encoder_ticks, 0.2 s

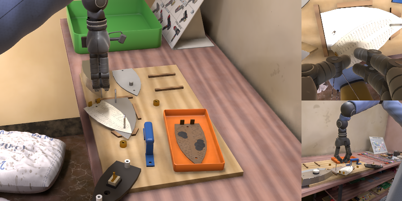R joints 131 18 -115 126 -68 27 -60, 559 -39 117, 0 -16 -99, -30 -94 15, 3, tips 0 -13 176, 15 12 177, -15 12 177. Torso joints 548. Base. Camera 220 -1218 830, 34 78 -53, 93 -38 3
3542,2250,739,3482,1275,2360,1365,3,0,-13,176,15,12,177,-15,12,177,548,0,0,2048

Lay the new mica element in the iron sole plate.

3553,2234,738,3489,1281,2360,1274,3,0,-12,176,15,11,177,-15,11,177,548,0,0,2048
